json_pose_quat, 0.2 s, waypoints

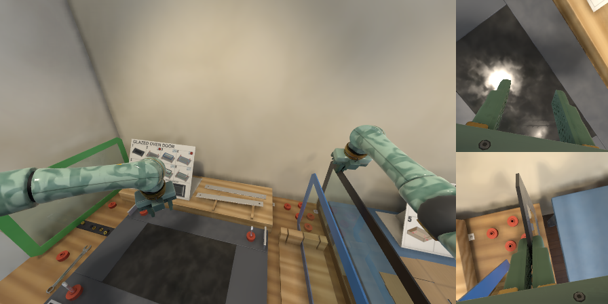R 662 -482 320, 37 -13 -92, -23 -97 5, 4. L 500 240 263, 22 12 -97, 47 -88 0, 50. Base. Head 0 30. Camera 129 0 718, 87 0 -50, 0 -100 0
{"right": {"position": [0.662, -0.482, 0.320], "rotation": [0.046, 0.973, -0.111, 0.197], "gripper": 0.004}, "left": {"position": [0.500, 0.240, 0.263], "rotation": [0.031, -0.962, -0.242, -0.121], "gripper": 0.050}, "base": [0.000, 0.000, 0.000], "head": [0.002, 0.523]}

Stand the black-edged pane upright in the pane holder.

{"right": {"position": [0.660, -0.490, 0.321], "rotation": [0.036, 0.973, -0.113, 0.197], "gripper": 0.000}, "left": {"position": [0.500, 0.240, 0.262]}}
